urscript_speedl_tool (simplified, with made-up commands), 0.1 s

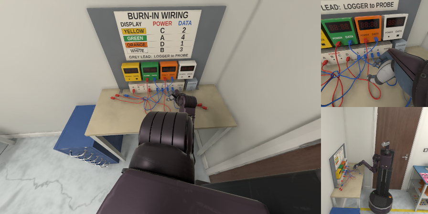R 49 488 455, -61 73 30, 43 -1 90, 16, tips 12 20 104, 12 60 106, 5 37 62, -8 34 55, -18 32 50. Base. Head -78 52. Camera 609, 0 79 61, 100 0 0

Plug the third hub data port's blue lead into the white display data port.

speedl(in_tool([-0.047, -0.026, -0.022, 0.49, -0.02, -0.52]), a=5)
rq_move(205)
set_thumb([0.000, 0.000, 0.000])
set_index([0.000, 0.000, 0.000])
set_middle([0.000, 0.000, 0.000])
set_ring([0.000, 0.000, 0.000])
set_little([0.000, 0.000, 0.000])
set_base([0.000, 0.000, 0.00])
set_head([0.00, 0.00])
